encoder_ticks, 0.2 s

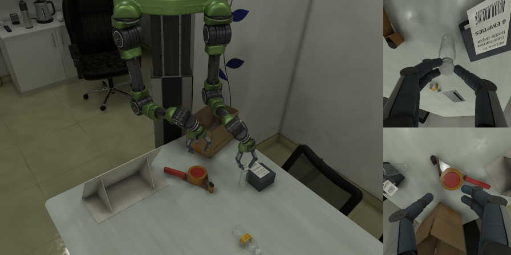R joints -34 5 110 33 -83 134, 420 96 997, 2 9 -100, -8 -99 -9, 53, tips 0 -36 145, 12 35 146, -12 34 146. L joints 8 -7 108 -37 -80 -93, 479 339 911, 29 -1 -96, 2 100 0, 21, tips 0 21 145, 12 -17 147, -12 -19 147. Torso joints 731. Base. Camera 1646 -131 2131, -77 12 -62, 13 99 2
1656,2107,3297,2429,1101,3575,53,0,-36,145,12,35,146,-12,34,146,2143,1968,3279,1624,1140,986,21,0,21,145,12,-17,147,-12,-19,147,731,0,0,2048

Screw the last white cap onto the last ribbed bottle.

1656,2107,3296,2429,1101,3574,53,0,-36,145,12,35,146,-12,35,146,2136,2006,3248,1620,1090,953,7,0,7,140,12,-5,143,-12,-6,143,731,0,0,2048
